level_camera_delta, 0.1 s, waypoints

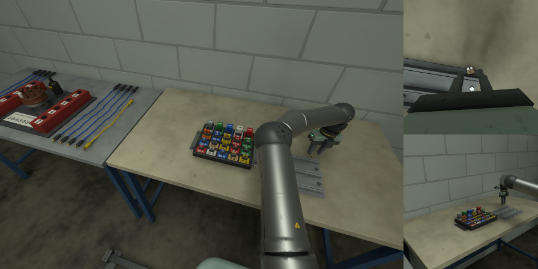R 512 647 527, 0 100 1, 100 0 -2, 34. Base. Camera 688, 0 71 70, 100 0 0

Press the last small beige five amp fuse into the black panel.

R499501500504498500494 B500500500
